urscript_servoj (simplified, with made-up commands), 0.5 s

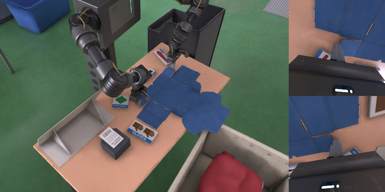R joints 81 28 -121 116 -61 -23 -4, 383 -210 31, 0 -1 -100, -1 -100 1, 0. L joints 81 24 -122 114 -61 -22 -4, 390 191 30, 0 1 -100, -2 -100 -1, 0. Torso joints 816. Base. Camera 935 -927 1252, -36 51 -78, 82 57 -1
right: servoj([1.4069, 0.4822, -2.1176, 2.0264, -1.0674, -0.3945, -0.0709])
right: rq_move(255)
left: servoj([1.4146, 0.4221, -2.1229, 1.9948, -1.0621, -0.3766, -0.0695])
left: rq_move(255)
set_torso([0.816])
set_base([0.000, 0.000, 0.0000])

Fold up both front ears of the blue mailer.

right: servoj([1.4802, 0.4576, -2.1000, 2.0959, -1.1018, -0.3458, 0.0210])
left: servoj([1.4871, 0.3939, -2.1026, 2.0624, -1.0952, -0.3274, 0.0247])
set_torso([0.814])
set_base([0.000, 0.000, 0.0004])
